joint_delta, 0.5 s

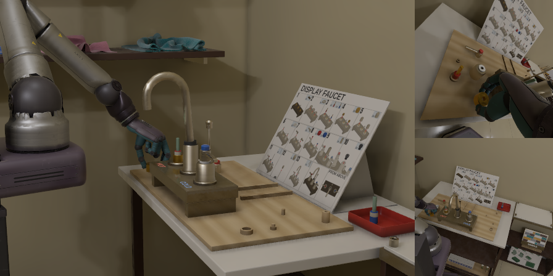R joints -85 50 -58 123 17 16 63, 429 140 53, 0 0 -100, 80 -60 0, 27, tips 15 25 124, 24 66 125, 6 67 126, -10 43 56, -22 41 51. Torso joints 712. Base. Camera -380 -1370 479, 54 82 -20, 84 -55 0

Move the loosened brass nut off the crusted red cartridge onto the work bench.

R523525536497516471506485t500518495i499492498m500490496r500500500l501499501 B500500500
